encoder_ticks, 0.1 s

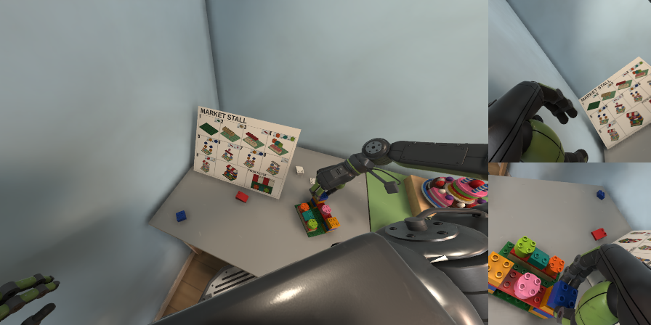R joints 30 99 -65 110 132 -49 -96, 272 -392 97, 1 -1 -100, 16 99 -1, 25, tips 15 26 124, 25 66 125, 7 67 125, -10 43 56, -22 42 51. L joints 54 133 -110 135 23 58 29, 198 302 271, 55 -54 -64, -45 46 -77, 42, tips 15 -18 124, 24 -76 126, 6 -75 125, -10 -40 66, -21 -39 59. Torso joints 413. Base. Head -19 51. Camera 91 -25 637, 60 -21 -77, -32 -95 0
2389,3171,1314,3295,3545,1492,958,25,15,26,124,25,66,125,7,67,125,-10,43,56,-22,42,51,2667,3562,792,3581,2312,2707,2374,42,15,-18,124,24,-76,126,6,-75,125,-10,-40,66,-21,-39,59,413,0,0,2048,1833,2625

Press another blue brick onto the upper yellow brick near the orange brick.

2390,3170,1310,3291,3556,1495,951,10,21,65,107,21,45,118,6,50,118,-10,43,56,-22,42,51,2667,3562,792,3581,2312,2707,2374,43,15,-18,124,24,-76,126,6,-75,125,-10,-40,66,-21,-39,58,413,0,0,2048,1833,2625
